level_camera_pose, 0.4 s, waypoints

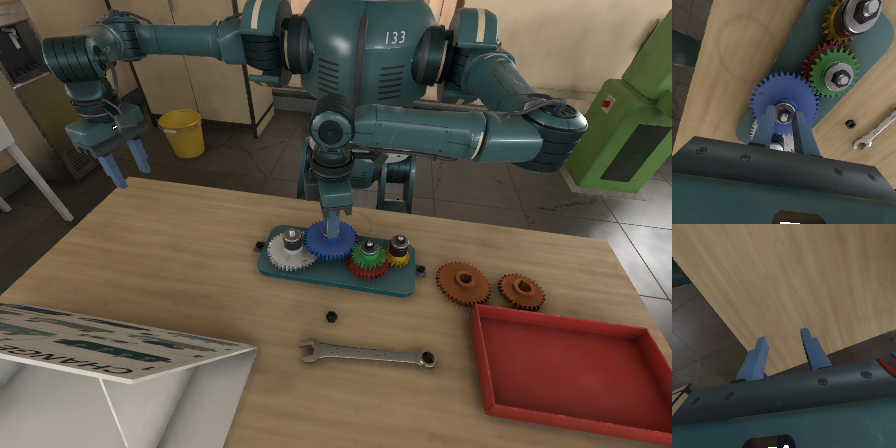R -387 382 525, 0 100 1, -40 1 -92, 46. L 3 426 436, 0 100 0, 18 0 -98, 25. Base. Camera 502, 2 69 72, 100 -3 0
R403595381500600501460501408046 L501606359500600500518500402025 B500500500

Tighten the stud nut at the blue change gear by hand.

L501606359500600500583500445025
